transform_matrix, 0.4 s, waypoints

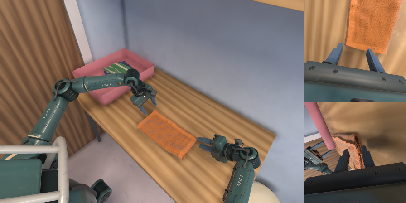R 623 -165 799, -1 85 -53, 0 -53 -85, 32. L 575 125 851, 27 -25 -93, -96 1 -28, 61. Base. Camera 181 -261 1475, 50 47 -72, 70 -72 2
right matrix: 1.000 0.000 -0.007 0.623 0.006 -0.530 0.848 -0.165 -0.004 -0.848 -0.530 0.799; gripper: 0.032
left matrix: -0.075 -0.961 0.266 0.575 -0.968 0.006 -0.250 0.125 0.239 -0.276 -0.931 0.851; gripper: 0.061
base: 0.000 0.000 0.000

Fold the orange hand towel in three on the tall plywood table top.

right matrix: 1.000 0.002 -0.004 0.622 0.004 -0.632 0.775 -0.161 -0.001 -0.775 -0.632 0.806; gripper: 0.035
left matrix: -0.075 -0.961 0.266 0.575 -0.968 0.006 -0.251 0.124 0.239 -0.276 -0.931 0.851
